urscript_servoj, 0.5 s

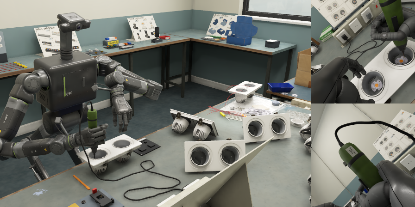R joints 18 41 -25 115 45 8 77, 506 -124 975, 30 94 17, 87 -34 35, 0, tips 20 35 120, 19 44 118, 6 45 79, -10 40 76, -24 40 70. L joints 77 20 -64 117 47 -97 66, 456 -19 920, -2 -9 -100, -96 28 0, 57, tips 15 -10 125, 23 -82 125, 6 -83 125, -10 -40 66, -21 -39 60. Torso joints 211. Base. Camera 1492 -877 1572, -63 68 -37, 73 69 1
servoj([0.3156, 0.7212, -0.4409, 2.0097, 0.7767, 0.1316, 1.3511]) # right
rq_move(255) # right
set_thumb([0.020, 0.035, 0.120]) # right
set_index([0.019, 0.044, 0.118]) # right
set_middle([0.006, 0.045, 0.079]) # right
set_ring([-0.010, 0.040, 0.076]) # right
set_little([-0.024, 0.040, 0.070]) # right
servoj([1.3507, 0.3486, -1.1089, 2.0362, 0.8131, -1.6921, 1.1481]) # left
rq_move(103) # left
set_thumb([0.015, -0.010, 0.125]) # left
set_index([0.023, -0.082, 0.125]) # left
set_middle([0.006, -0.083, 0.125]) # left
set_ring([-0.010, -0.040, 0.066]) # left
set_little([-0.021, -0.039, 0.060]) # left
set_torso([0.211])
set_base([0.000, 0.000, 0.0000])

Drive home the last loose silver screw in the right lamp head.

servoj([0.3168, 0.7294, -0.4474, 1.9898, 0.7030, 0.1468, 1.4251]) # right
set_thumb([0.019, 0.058, 0.111]) # right
set_index([0.020, 0.038, 0.114]) # right
set_middle([0.006, 0.043, 0.073]) # right
set_ring([-0.010, 0.040, 0.066]) # right
set_little([-0.021, 0.039, 0.059]) # right
servoj([1.3506, 0.3490, -1.1088, 2.0370, 0.8131, -1.6923, 1.1484]) # left
rq_move(102) # left
set_index([0.023, -0.083, 0.125]) # left
set_middle([0.006, -0.082, 0.125]) # left
